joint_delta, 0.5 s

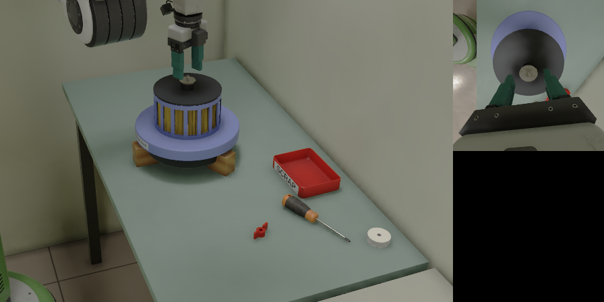R joints -136 90 109 90 -91 -71 71, 321 489 254, 0 0 -100, 42 91 0, 60. Torso joints 541. Base. Camera 760 -981 998, -18 82 -54, 97 24 3

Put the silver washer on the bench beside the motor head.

R504479511488518511502494 B500500500
